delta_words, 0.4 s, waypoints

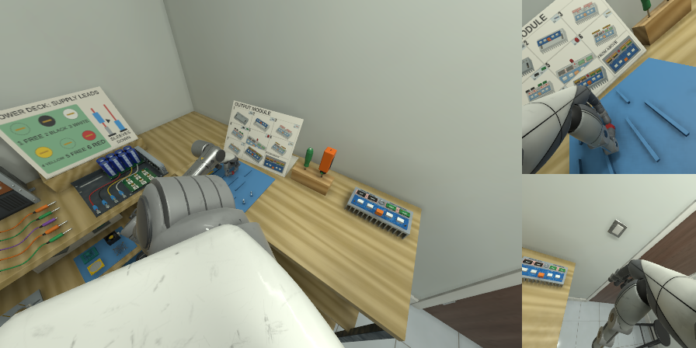R 473 255 106, 0 100 0, 89 0 46, 104, tips 9 -10 133, 25 112 135, 7 113 135, -11 113 131. L -151 642 656, 2 100 1, -69 2 -72, 1, tips 18 -39 122, 19 -64 123, 7 -47 71, -11 -45 62. Base. Head 63 45. Camera 661, 0 70 71, 100 0 0

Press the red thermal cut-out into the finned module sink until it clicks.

R right 0 tipaway 0 L right 3 up 29 near 1 tipaway 0 close 1t501484493i503516492m500499497r500499498 B500500500
